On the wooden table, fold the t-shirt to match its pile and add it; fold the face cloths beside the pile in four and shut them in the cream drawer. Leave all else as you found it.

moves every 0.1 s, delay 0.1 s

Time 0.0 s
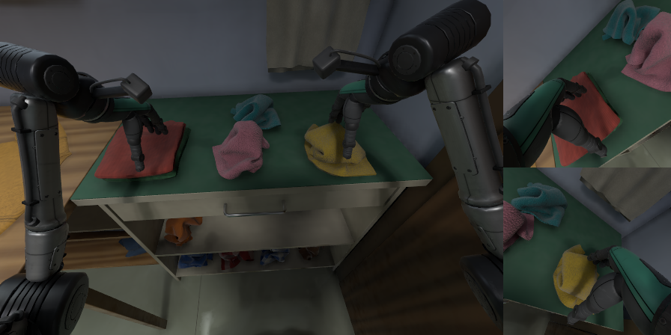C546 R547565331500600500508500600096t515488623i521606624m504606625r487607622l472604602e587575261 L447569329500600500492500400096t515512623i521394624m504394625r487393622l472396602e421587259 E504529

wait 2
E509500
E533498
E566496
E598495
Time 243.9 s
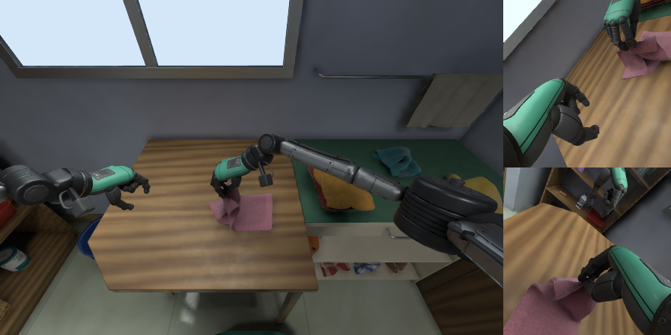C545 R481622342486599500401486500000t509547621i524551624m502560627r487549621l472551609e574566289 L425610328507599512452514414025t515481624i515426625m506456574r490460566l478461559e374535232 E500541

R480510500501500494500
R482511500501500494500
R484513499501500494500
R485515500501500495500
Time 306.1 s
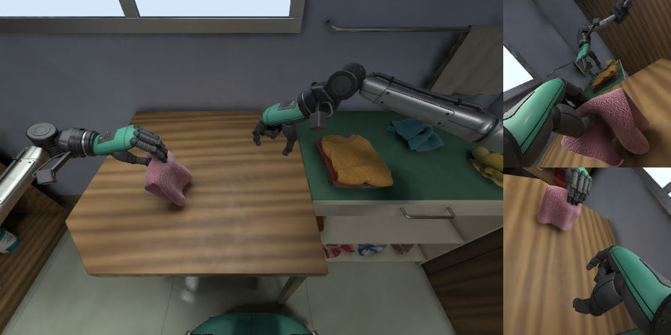C549 R515587340494600503409493541039t514510624i515584625m507543574r490541566l478539560e605545277 L443593334562578511423563487007t516461623i521438625m505441626r488445622l472445609e394577246 E500541

L507477492500501502500t503469484i499518493
L507477491499501502500e491490496
L506477491
L505482492500501501500i498518493
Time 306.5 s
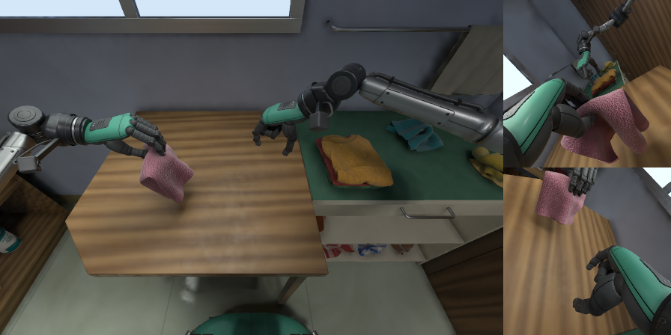C549 R515587340494600503409493541039t514510624i515584625m507543574r490541566l478539560e605545277 L446583330559580509421560488007t516461623i522439625m505441626r488445622l472445609e390574245 E500541

L504488494500500501500
L503493497
Lr500502500
hold
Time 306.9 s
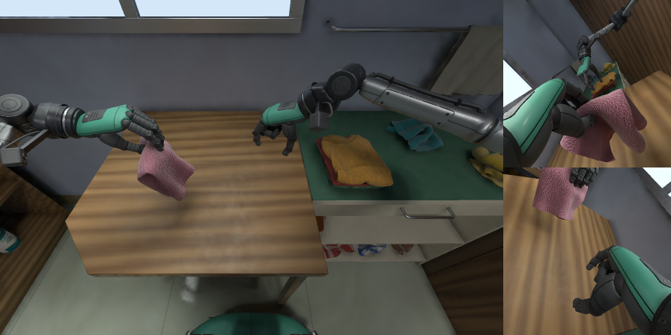C549 R515587340494600503409493541039t514510624i515584625m507543574r490541566l478539560e605545277 L447578328558581509420559488007t516462623i520439625m505441626r488445622l472445609e388572244 E500541

hold
hold
hold
hold
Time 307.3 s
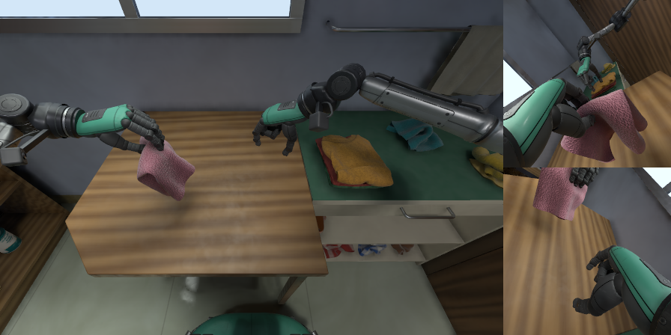C549 R515587340494600503409493541039t514510624i515584625m507543574r490541566l478539560e605545277 L447578328558581509420559488007t516462623i520439625m505441626r488446622l472445609e389572244 E500541

hold
hold
hold
hold
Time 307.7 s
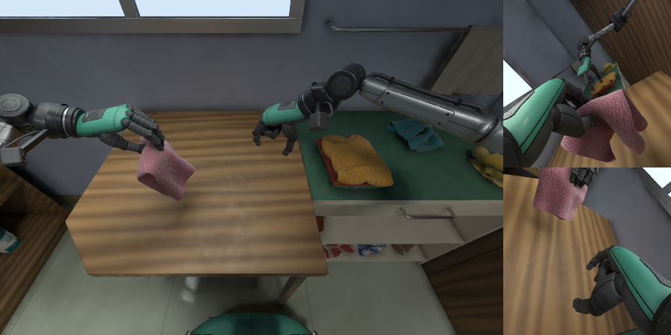C549 R515587340494600503409493541039t514510624i515584625m507543574r490541566l478539560e605545277 L447578328558581509420559488007t516462623i520439625m505441626r488446622l472445609e389572244 E500541

hold
hold
B500498500
B499493500
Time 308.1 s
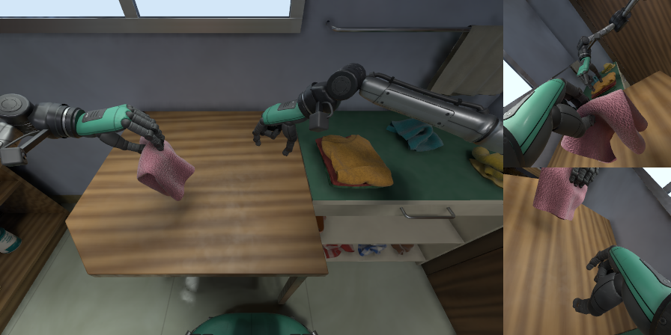C549 R515587340494600503409493541039t514510624i515584625m507543574r490541566l478539560e605545277 L447578328558581509420559488007t516462623i520439625m505441626r488446622l472445609e389572244 E500541

B498485500
B496477500
B495468500
B494461500
